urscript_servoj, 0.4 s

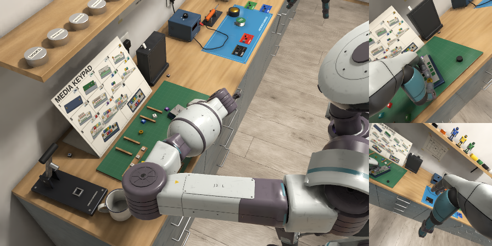R joints 102 132 -47 130 112 -70 12, 326 -561 405, 0 0 -100, 100 -9 0, 119, tips 21 -14 152, 30 130 154, 6 130 155. L joints 111 22 -100 122 42 -81 91, 581 -130 41, -2 -1 -100, -96 27 1, 7, tips 25 -39 133, 26 -77 135, 9 -54 92. Torso joints 439. Camera 261 696 1097, 27 -58 -77, -90 -43 1
servoj([1.7780, 2.2978, -0.8145, 2.2633, 1.9510, -1.2279, 0.2049]) # right
rq_move(0) # right
set_thumb([0.021, -0.014, 0.152]) # right
set_index([0.030, 0.130, 0.154]) # right
set_middle([0.006, 0.130, 0.155]) # right
servoj([1.9353, 0.3887, -1.7381, 2.1242, 0.7356, -1.4074, 1.5811]) # left
rq_move(241) # left
set_thumb([0.025, -0.039, 0.133]) # left
set_index([0.026, -0.077, 0.135]) # left
set_middle([0.009, -0.054, 0.092]) # left
set_torso([0.439])

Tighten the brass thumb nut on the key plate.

servoj([1.7783, 2.2980, -0.8174, 2.2651, 1.9499, -1.2260, 0.2057]) # right
servoj([1.9002, 0.2999, -1.7114, 2.0930, 0.7459, -1.6786, 1.8646]) # left
